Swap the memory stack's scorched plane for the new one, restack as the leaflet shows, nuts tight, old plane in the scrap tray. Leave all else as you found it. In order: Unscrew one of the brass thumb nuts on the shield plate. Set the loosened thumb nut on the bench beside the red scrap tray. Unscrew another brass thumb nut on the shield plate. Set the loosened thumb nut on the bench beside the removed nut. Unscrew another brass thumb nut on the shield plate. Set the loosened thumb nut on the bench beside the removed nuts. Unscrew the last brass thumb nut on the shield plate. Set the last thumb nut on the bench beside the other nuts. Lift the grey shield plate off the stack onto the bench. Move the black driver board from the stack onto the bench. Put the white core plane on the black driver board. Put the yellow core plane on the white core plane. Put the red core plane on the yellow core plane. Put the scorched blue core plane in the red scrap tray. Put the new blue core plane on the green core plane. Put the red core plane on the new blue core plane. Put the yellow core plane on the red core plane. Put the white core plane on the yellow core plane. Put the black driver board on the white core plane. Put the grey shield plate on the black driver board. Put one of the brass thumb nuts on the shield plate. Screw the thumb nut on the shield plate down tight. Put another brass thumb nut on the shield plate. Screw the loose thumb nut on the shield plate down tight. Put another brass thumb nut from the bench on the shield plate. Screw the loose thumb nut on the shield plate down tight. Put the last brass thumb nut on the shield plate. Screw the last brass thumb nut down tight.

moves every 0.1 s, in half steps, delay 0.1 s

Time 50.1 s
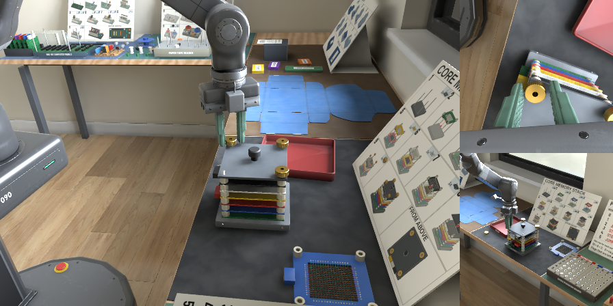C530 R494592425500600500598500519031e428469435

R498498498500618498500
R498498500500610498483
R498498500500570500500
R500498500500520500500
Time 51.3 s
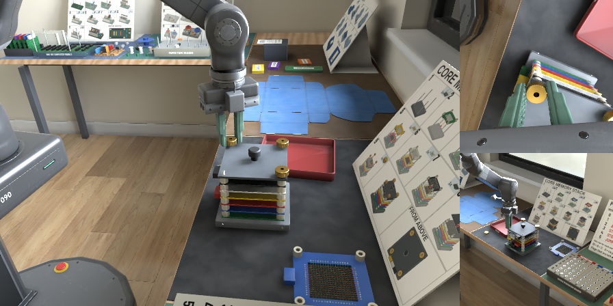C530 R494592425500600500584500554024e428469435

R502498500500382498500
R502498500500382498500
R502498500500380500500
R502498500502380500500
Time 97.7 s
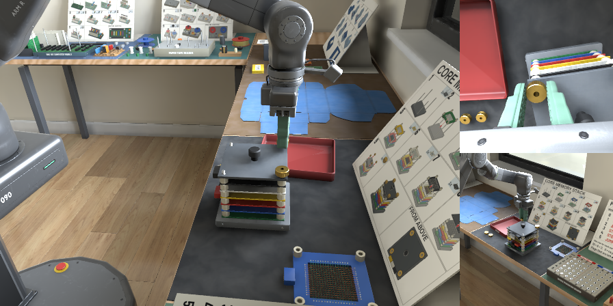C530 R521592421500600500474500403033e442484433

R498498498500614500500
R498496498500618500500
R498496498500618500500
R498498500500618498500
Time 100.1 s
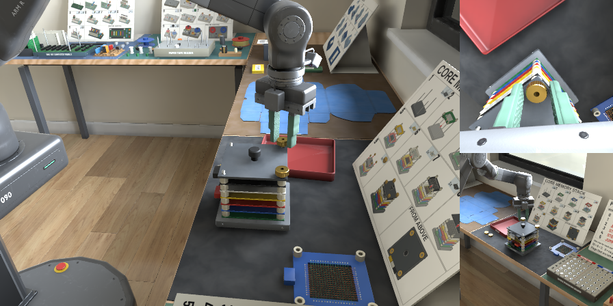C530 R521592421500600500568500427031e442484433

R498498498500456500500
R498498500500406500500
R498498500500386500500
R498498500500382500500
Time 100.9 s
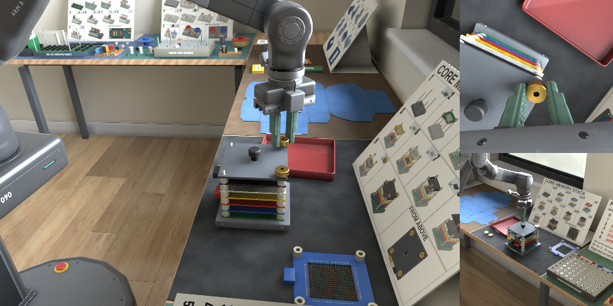C530 R521592421500600500580500560023e442484433

R500498500500382498500
R500498500500382500500
R500498500500382500500
R500498500500382500500
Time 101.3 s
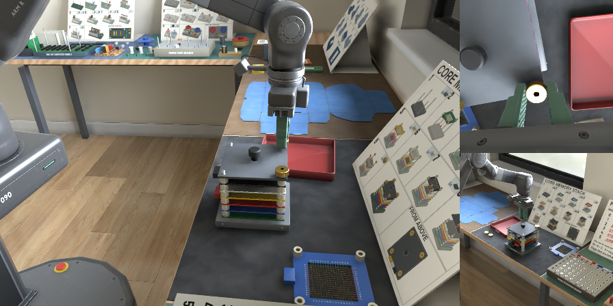C530 R521592421499600500514500599023e442484433

R500498500502380500500
R500498500502380498500
R500498500502382498500
R500498500500382500500
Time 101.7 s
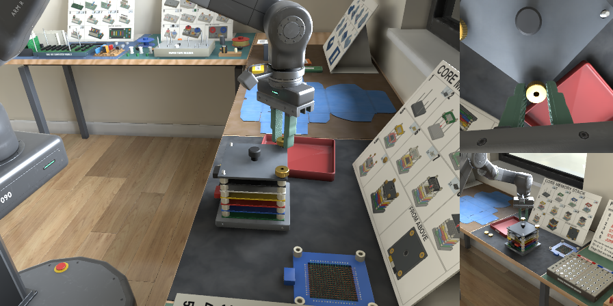C530 R521591421500600500431500573023e442484433

R500498500500382500500
R500498500500382500500
R500498500500382500500
R498498500502380500500
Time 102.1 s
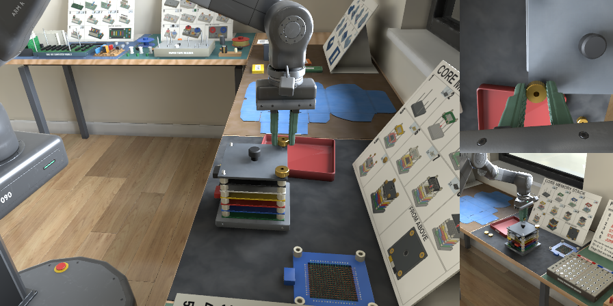C530 R521591421499600499402499481023e443485433

R498496500502380500500
R498496500500382498500
R498494500500382498500
R498494500500390500500
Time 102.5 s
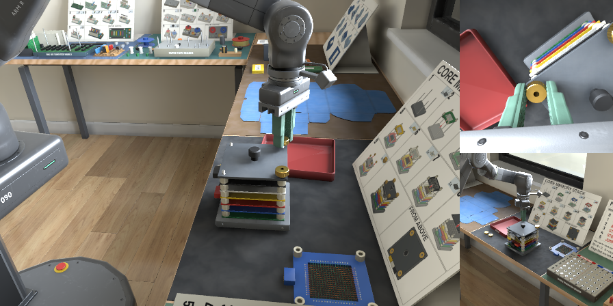C530 R521591421500600499454499411023e442484433

R498496500502432500500
R498498498502476500500
R498498498500496500500
hold
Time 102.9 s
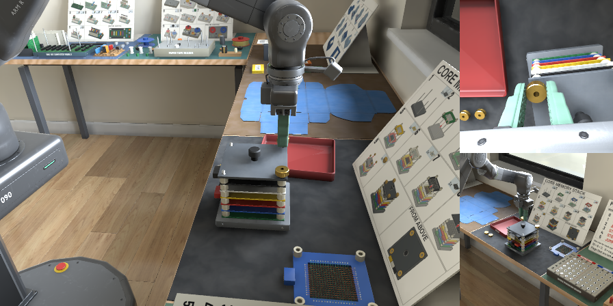C530 R521591421500600500484500401023e442484433

hold
R498490498500502500500
R498478498500508500500
R498466500500530500500
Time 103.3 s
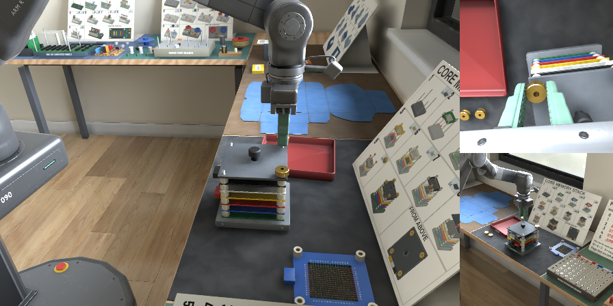C530 R521589421500600500481500402023e441483433

R496458501500556500500
R493450505500584500500
R490450510500602500500
R486458515500608500500
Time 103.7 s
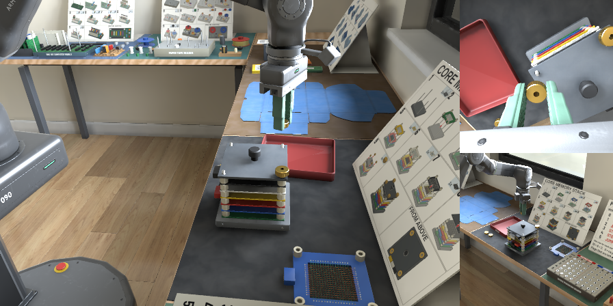C530 R520580422500600500437500422023e439480433

R483470517500610500500
R478482522500612500500
R474494527500612500500
R471506532500610500500
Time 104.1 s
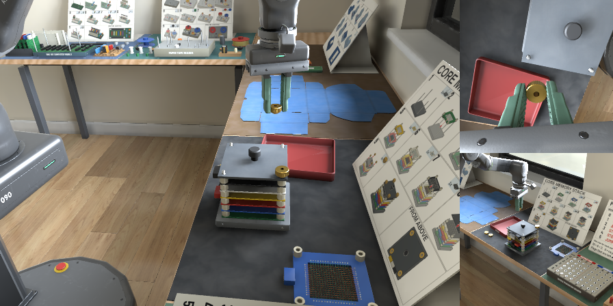C530 R516575427500600500400500505023e433474436

R468518536500610500500
R465532541500612502500
R462540546500612502500
R462544546500612500500
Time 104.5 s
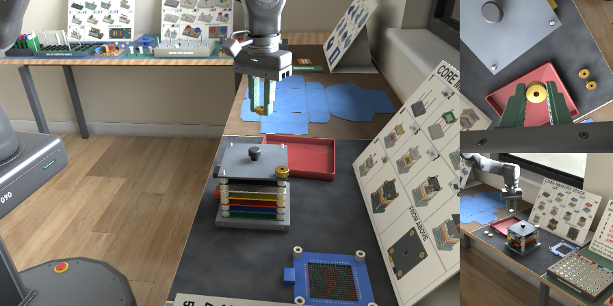C530 R509582436499600500437500578023e431473440

R462546546500612498500
R465550541500610500500
R468552536500610500500
R471556532500612500500
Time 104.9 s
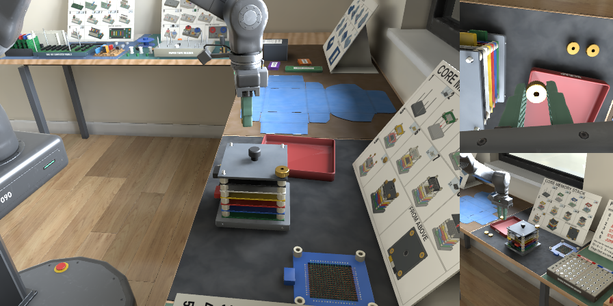C530 R502593446500600500516500599023e431474446

R474560527502612500500
R478562522502612500500
R481564518500612500500
R488566512500610498500
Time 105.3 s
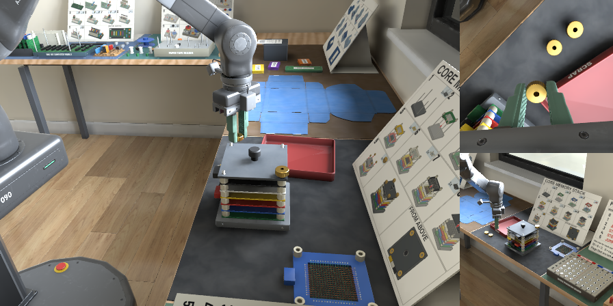C530 R497605451499600500579500562023e434478449

R489566508500606498500
R493554505500586500500
R496540503500562500500
R498528500500532500500
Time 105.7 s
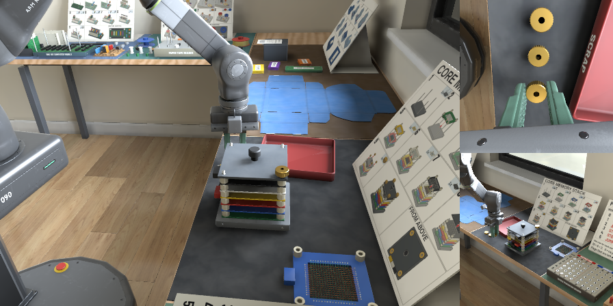C530 R496620453500600500600500491023e441487453

R498518498500512498512
R498508498
R500502498
hold
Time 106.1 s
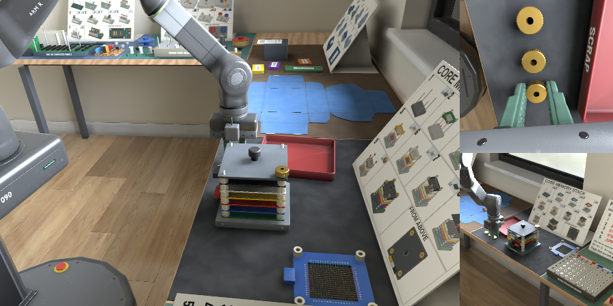C530 R496623453500600500599500486035e442488454

hold
hold
R498484498
R498468498
R498450498500510500500
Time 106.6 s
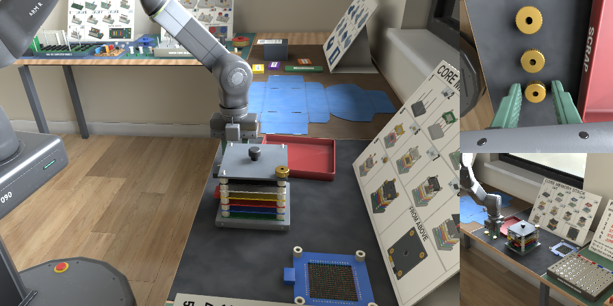C530 R496621453500600500599500486035e440486453

R499436494500524500500
R505414483500538500500
R510398468500548500500
R517398448500556500500
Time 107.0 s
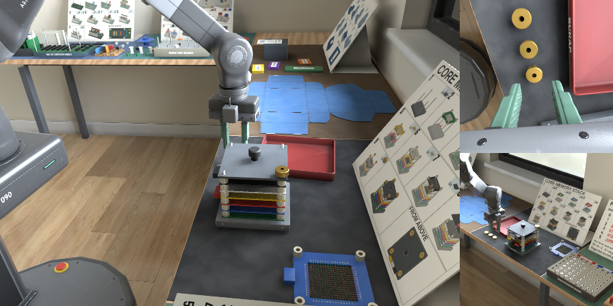C530 R497608451500600500595500469035e435479451

R524410431500558500500
R531430413500556500500
R535448402500552500500
R538464396500548500500
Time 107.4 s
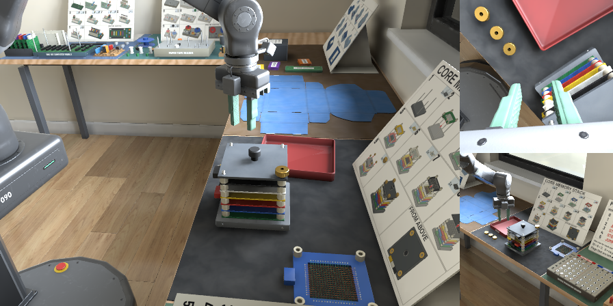C530 R503587434500600500570500429035e430471438

R539474393500546500500
R539478391500546500500
R537480392500544500500
R535488400500542500500
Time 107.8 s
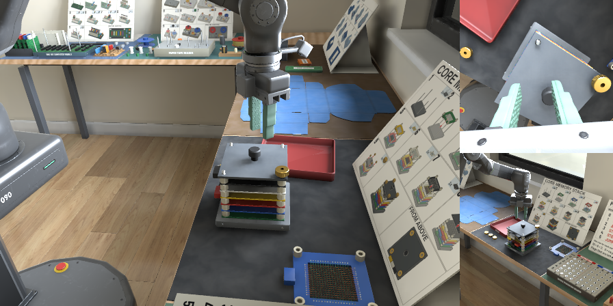C530 R510582413500600500545500411035e433474429

R531498413498542500500
R518516444498534500500
R507528474500522498500
R501520494500510498500
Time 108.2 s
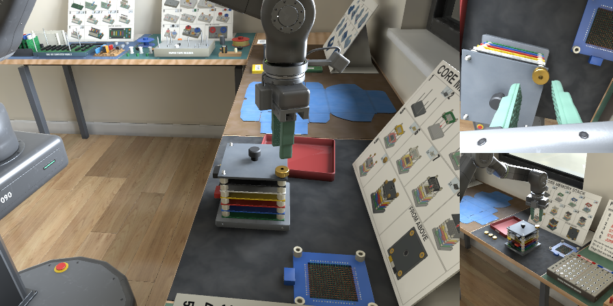C530 R517582395499600500516500401035e439480419

hold
hold
hold
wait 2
R498498502
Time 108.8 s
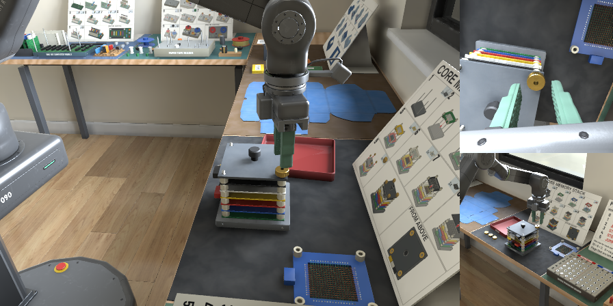C530 R517585394500600500512500401035e440481419

hold
hold
hold
R498514500
R498528500
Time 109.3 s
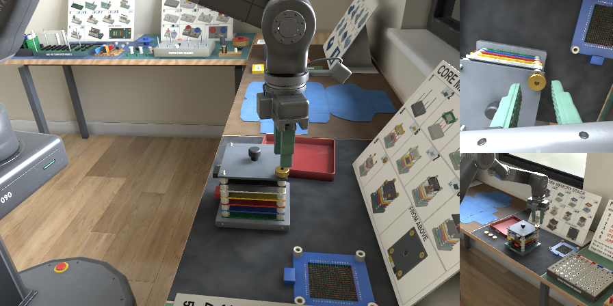C530 R517585394500600500512500401035e440481419

R498534500
R500530498
R498518498
hold
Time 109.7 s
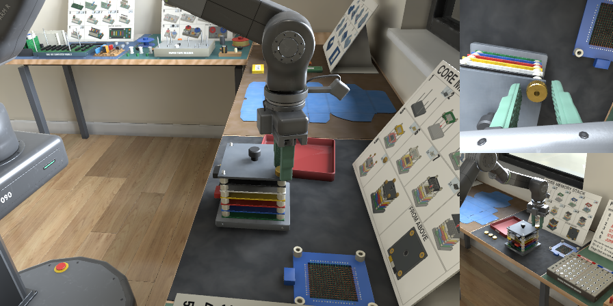C530 R517592394500600500512500401035e442484419

hold
R498498500500502500465
hold
hold
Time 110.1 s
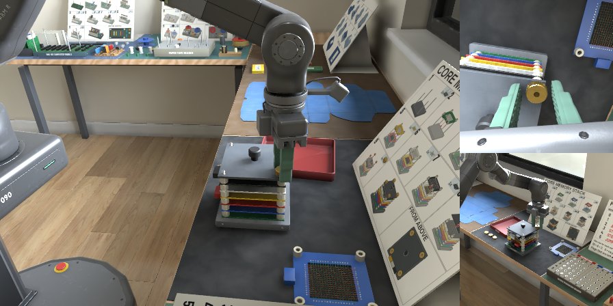C530 R517593394500600500511500401029e442485419

hold
hold
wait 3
R498498500500450500500
R498498500500400500500
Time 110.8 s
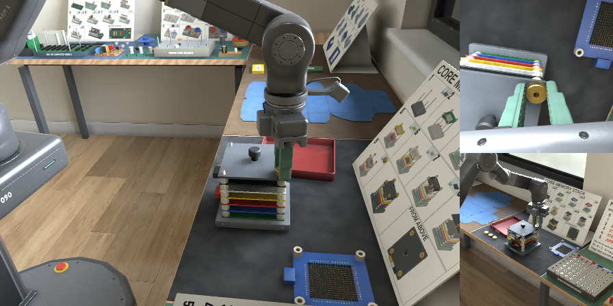C530 R517593394500600500525500403023e442485419

R498498500500382500500
R498498500500380500500
R500498500500380500500
R500498500500382500500
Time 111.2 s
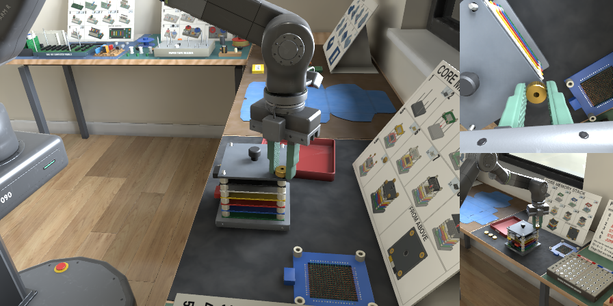C530 R517593394500600500586500450023e442485419

R500498500500382500500
R500498500500382500500
R500496500500382500500
R500496500500382500500
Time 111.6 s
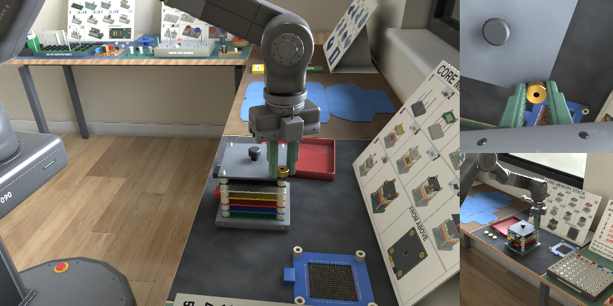C530 R517593394500600500589500546023e442485419

R500498500500380500500
R502498500500380500500
R502498500500382500500
R502498500500382500500
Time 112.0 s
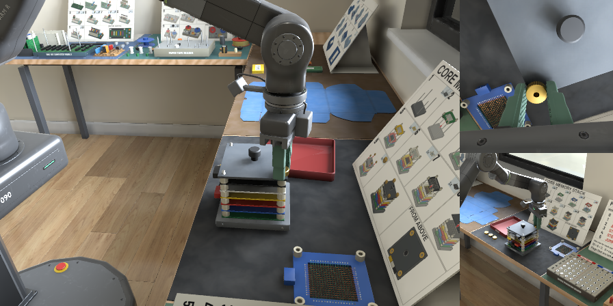C530 R517593394500600500519500598023e442485419

R502498502500382500500
R502498502502382500500
R502498502502380500500
R502498502502380498500
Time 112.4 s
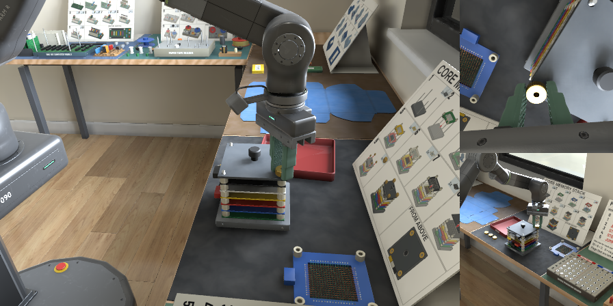C530 R517593394499600500435500576023e442485419

R500498502502382498500
R500496502502382498500
R500496502502382500500
R500496502500382500500
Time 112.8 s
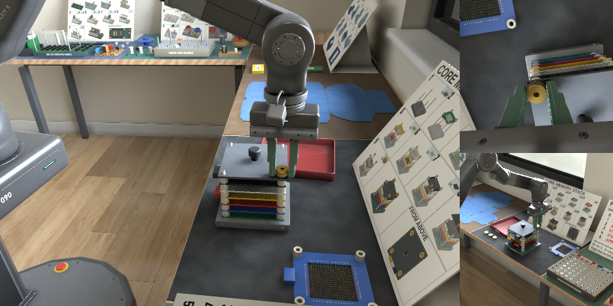C530 R517592394499600500400499497023e442485419

R500496502500382500500
R500496502502380500500
R500496502502380500500
R500496502500390500500
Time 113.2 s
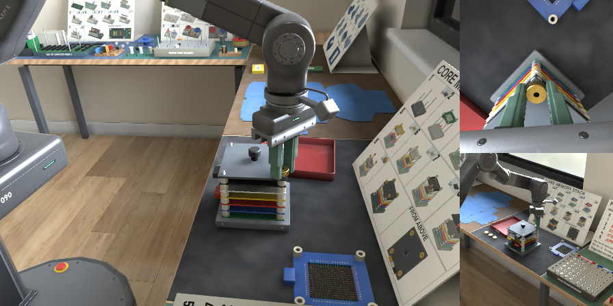C530 R517592394499600500432500427023e442485419

R498498502500432500500
R498498502500476500500
hold
hold
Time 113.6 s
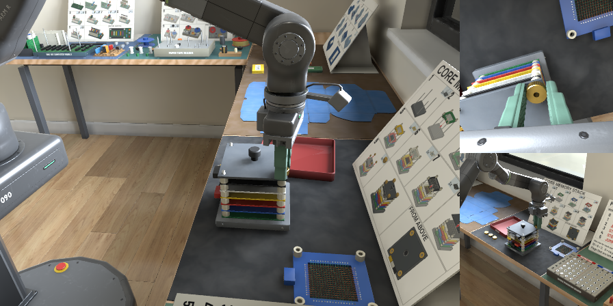C530 R517592394500600500467499405023e442485419

R498498502500502500510
R498498502500512500508
R498498502500554500500
R498498500500596500500
R498498498500614500500
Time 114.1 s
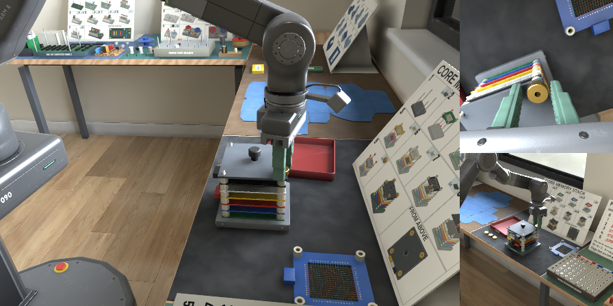C530 R517592394499600500451499413033e442485419

R498498498500618500500
R498498500500618500500
R498498500500618500500
R498498500500618500500
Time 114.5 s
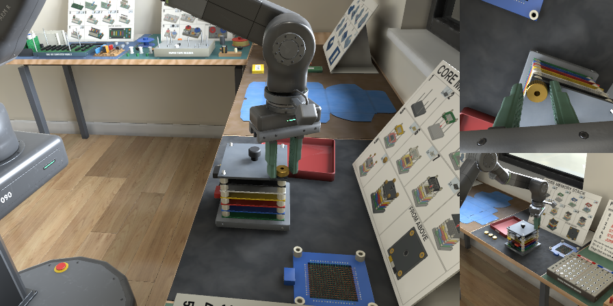C530 R517592394500600500400500493031e442485419

R498498500498618500500
R500498500498616500500
R498498500500616500500
R498498498500618500500
